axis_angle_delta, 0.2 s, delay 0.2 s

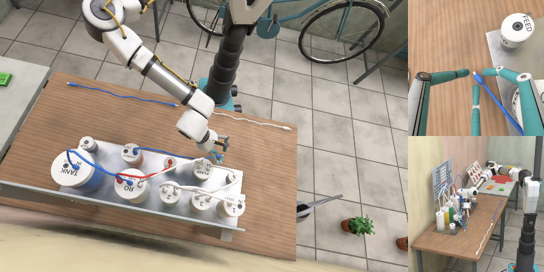R 556 -145 55, 7 48 -87, 49 -78 -39, 29, tips 0 -21 199, 18 10 200, -18 11 199. Base. Camera 808 -358 909, -36 17 -92, 13 98 13

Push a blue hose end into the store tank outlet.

position: -0.4 0.3 -2.8; rotation: -0.46 -0.22 -0.86 2.3; gripper: 3.0; thumb: 0.0 0.0 0.0; index: 0.0 0.0 0.0; middle: 0.0 0.0 0.0
base: 0.0 0.0 0.0
